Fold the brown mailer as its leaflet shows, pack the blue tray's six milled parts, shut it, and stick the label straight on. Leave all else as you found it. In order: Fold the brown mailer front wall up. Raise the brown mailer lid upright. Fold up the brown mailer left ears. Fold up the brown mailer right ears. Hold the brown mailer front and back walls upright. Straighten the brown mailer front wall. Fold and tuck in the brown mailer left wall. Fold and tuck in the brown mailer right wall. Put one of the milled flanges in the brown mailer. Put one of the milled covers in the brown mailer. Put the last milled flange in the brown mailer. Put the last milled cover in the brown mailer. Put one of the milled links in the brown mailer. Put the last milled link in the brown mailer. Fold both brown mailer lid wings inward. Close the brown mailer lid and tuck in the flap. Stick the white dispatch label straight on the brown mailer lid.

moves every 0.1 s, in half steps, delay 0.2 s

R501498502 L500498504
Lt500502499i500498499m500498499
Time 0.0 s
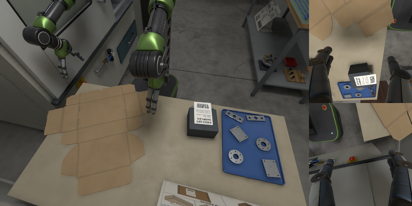C555 R381642412500600500462500408126t500425646i512574647m488574647e403554472 L497626345500600500538500592126t500575645i512426647m488426647e508538408

Lt500510495i500490495m500490495
Lt500520488i500480489m500480489
Lt500523484i500476485m500476485
Lt500518486i500481486m500481486
hold
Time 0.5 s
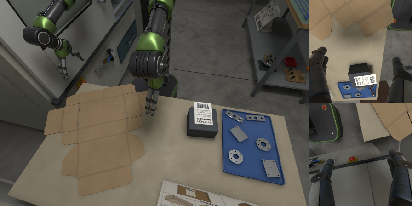C555 R381642412500600500462500408126t500425646i512574647m488574647e403554471 L497626345500600500538500592126t500593635i512408637m488408637e508538408

Li500496496m500496496
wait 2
Rt500498499i500503499m500503499
Rt500490495i500510495m500510495 Li500499499m500499499
Rt500480488i500520489m500520489
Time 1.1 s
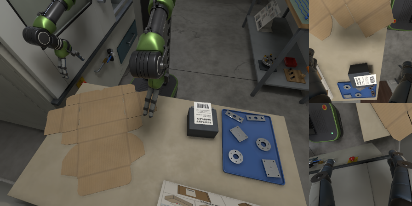C555 R381642412500600500462500408126t500425645i512574647m488574647e403554471 L497626345500600500538500592126t500602627i512399629m488399629e508538408

Rt500476484i500524485m500524485
Rt500482486i500519486m500519486
hold
hold
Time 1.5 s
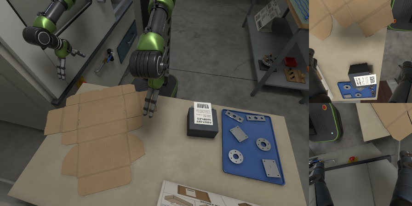C555 R381642412500600500462500408126t500401630i512598633m488598633e403554472 L497626345500600500538500592126t500602627i512399629m488399629e508538408

hold
R498496501497504502500t500500501i500499501m500499501 L498496501497496502500t500499501i500501501m500501501
R494480490485520506500t500510507i500490506m500490506 L491498492481478507500t500490507i500510506m500510506
R489460477472540512500t500512508i500487508m500487508 L482496481463456512500t500487509i500513508m500513508
